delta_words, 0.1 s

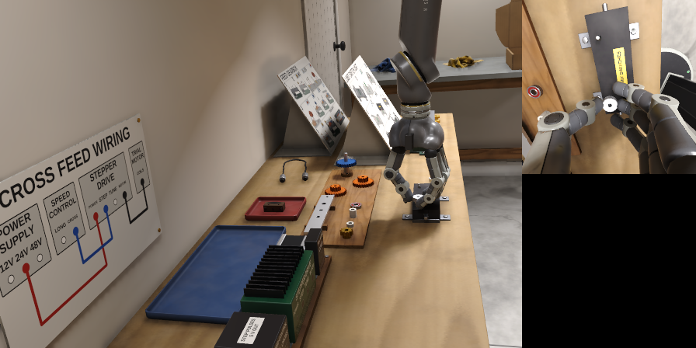R 295 463 1134, 0 100 0, 88 0 -48, 20, tips 0 -21 176, 30 14 177, 0 22 178, -30 14 177. Base. Camera 520, -4 32 95, 99 11 0

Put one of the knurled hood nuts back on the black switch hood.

R right 2 away 1 cw 27 close 15t500507498i500500500m500490497r500500500 B500500500
